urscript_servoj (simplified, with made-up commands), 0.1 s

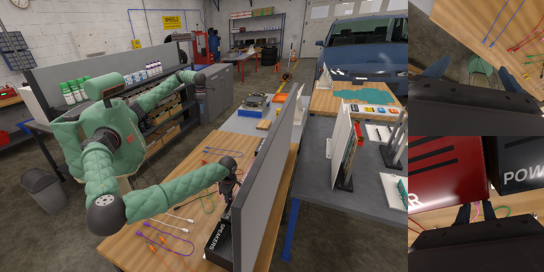R joints 100 59 -108 106 -88 79 -109, 750 -355 49, -1 0 -100, -42 -91 0, 26. L joints 115 57 -93 124 -69 97 -113, 597 234 307, 0 0 -100, 0 -100 0, 110. Torso joints 622. Base. Camera 755 -1054 814, -12 86 -49, 99 8 -10
right: servoj([1.7455, 1.0259, -1.8858, 1.8582, -1.5295, 1.3833, -1.8983])
right: rq_move(194)
left: servoj([2.0056, 0.9996, -1.6287, 2.1606, -1.2094, 1.6933, -1.9644])
left: rq_move(0)
set_torso([0.622])
set_base([0.000, 0.000, 0.0000])

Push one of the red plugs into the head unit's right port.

right: servoj([1.7923, 1.0213, -1.8832, 1.8795, -1.5001, 1.4186, -1.8776])
left: servoj([2.0045, 1.0002, -1.6293, 2.1617, -1.2109, 1.6922, -1.9642])
set_torso([0.623])
